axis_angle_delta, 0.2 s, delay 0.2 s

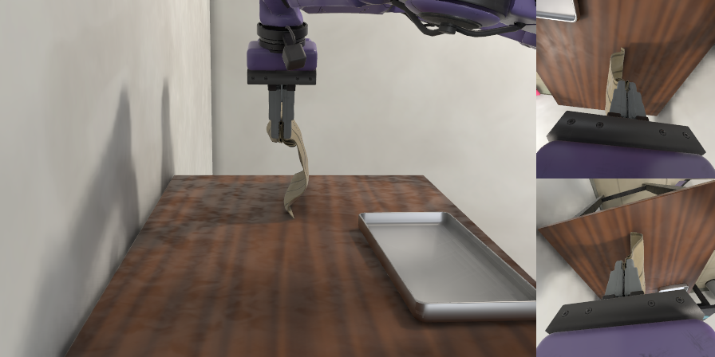R 576 -141 134, -4 24 -97, -98 -18 -1, 7. L 537 81 134, 5 -23 -97, 98 18 1, 6. Base. Camera 352 1038 280, 20 -95 -22, -98 -21 0

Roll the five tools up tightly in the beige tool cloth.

right position: -6.6 -1.2 -7.1; rotation: -0.10 0.95 0.28 0.4; gripper: 0.5
left position: -6.5 -1.2 -7.0; rotation: -0.14 0.98 -0.15 0.3; gripper: 0.5
base: 0.0 0.0 0.0
